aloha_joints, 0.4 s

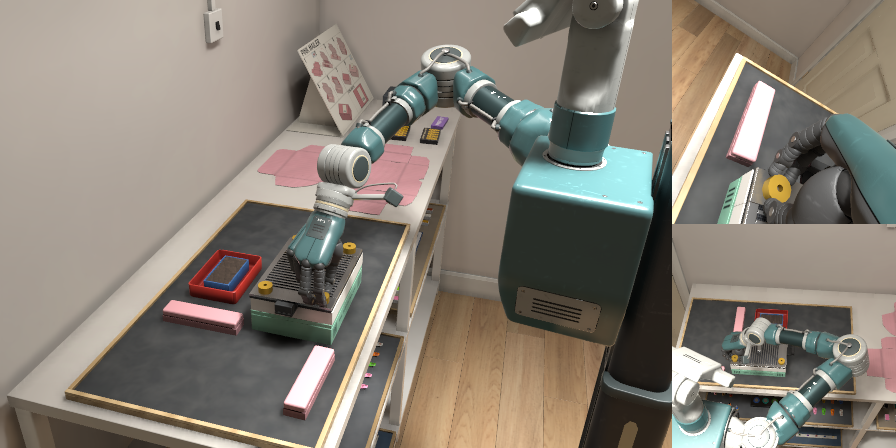R joints 103 40 -113 120 101 -37 -14, 406 25 109, 0 -1 -100, 7 100 -1, 18, tips 15 29 124, 24 61 125, 6 62 125, -10 41 57, -22 41 52. Torso joints 644. Base. Camera 20 855 743, 35 -81 -48, -91 -41 2
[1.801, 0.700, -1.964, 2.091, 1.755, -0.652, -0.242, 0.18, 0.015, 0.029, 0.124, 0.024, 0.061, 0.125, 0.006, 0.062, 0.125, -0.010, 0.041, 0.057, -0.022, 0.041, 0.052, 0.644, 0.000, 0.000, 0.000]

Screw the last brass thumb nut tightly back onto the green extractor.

[1.733, 0.734, -1.879, 2.258, 1.128, -0.803, 0.698, 0.03, 0.018, 0.047, 0.119, 0.022, 0.053, 0.123, 0.006, 0.055, 0.122, -0.010, 0.042, 0.057, -0.021, 0.042, 0.051, 0.641, 0.000, 0.000, 0.000]
